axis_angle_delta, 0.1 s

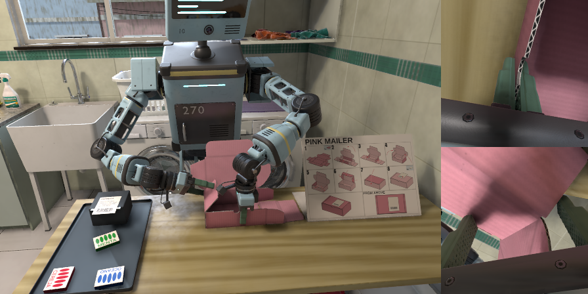R 401 -9 870, -4 94 -33, -64 -27 -72, 91. L 512 110 809, 2 -5 -100, -100 0 -2, 2. Base. Camera 1301 -11 1440, -91 6 -40, 7 100 -2

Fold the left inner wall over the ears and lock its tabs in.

right position: 0.2 -0.1 -0.1; rotation: -0.84 0.10 -0.54 0.6; gripper: 9.1
left position: -0.1 0.0 0.0; rotation: -0.05 0.21 -0.98 1.0; gripper: 0.0
base: 0.0 0.0 0.0
